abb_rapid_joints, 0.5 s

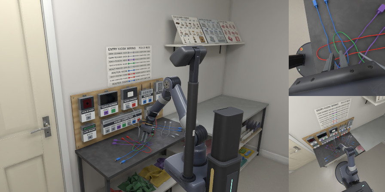R joints -8 42 95 33 52 -123, 458 154 57, -13 41 -90, 95 32 1, 18. Torso joints 442. Base. Camera -828 842 820, 85 -46 -27, -48 -88 0
MoveAbsJ [-8.4,42.4,94.9,32.5,51.6,-122.7], vmax, fine, tool0;
g_MoveTo 17.7;
Set_torso [442.3];
Set_base [0.0,0.0,0.0];

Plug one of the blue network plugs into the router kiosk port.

MoveAbsJ [-8.7,44.1,94.0,32.1,51.8,-124.9], vmax, fine, tool0;
